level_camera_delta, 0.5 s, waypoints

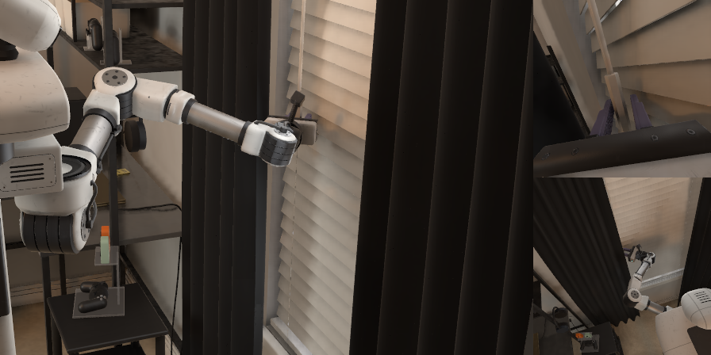R 94 496 1766, 23 -1 97, 97 -1 -23, 30. Camera 1742, 1 34 94, 100 -4 0

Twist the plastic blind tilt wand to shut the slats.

R500499499500530500479
